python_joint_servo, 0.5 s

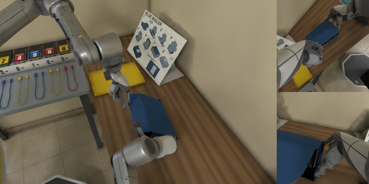R joints 39 48 -58 119 20 -72 104, 633 -137 87, 13 40 -90, 94 -34 -1, 74, tips 9 -12 133, 17 110 135, 7 47 81, -11 44 72. L joints 97 49 -85 120 98 -77 73, 507 55 237, -55 16 -82, -79 22 57, 0, tips 27 -85 101, 31 -119 131, 5 -44 70, -11 -41 63. Torso joints 707. Base. Camera 372 -407 795, 34 59 -74, 86 -50 -1
right.servo_j([0.681, 0.837, -1.007, 2.078, 0.341, -1.260, 1.811])
right.gripper.move(0.074)
right.move_thumb(0.009, -0.012, 0.133)
right.move_index(0.017, 0.110, 0.135)
right.move_middle(0.007, 0.047, 0.081)
right.move_ring(-0.011, 0.044, 0.072)
left.servo_j([1.697, 0.851, -1.490, 2.087, 1.706, -1.336, 1.274])
left.gripper.move(0.000)
left.move_thumb(0.027, -0.085, 0.101)
left.move_index(0.031, -0.119, 0.131)
left.move_middle(0.005, -0.044, 0.070)
left.move_ring(-0.011, -0.041, 0.063)
torso.move(0.707)
base.move(0.000, 0.000, 0.000)

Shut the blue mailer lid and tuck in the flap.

right.servo_j([0.674, 0.826, -1.018, 2.062, 0.332, -1.251, 1.810])
right.gripper.move(0.058)
right.move_thumb(0.009, -0.002, 0.135)
right.move_index(0.016, 0.098, 0.138)
right.move_ring(-0.011, 0.043, 0.071)
left.servo_j([1.683, 0.825, -1.490, 2.029, 1.747, -1.351, 1.230])
left.move_thumb(0.027, -0.085, 0.102)
left.move_index(0.032, -0.118, 0.131)
left.move_middle(0.006, -0.043, 0.069)
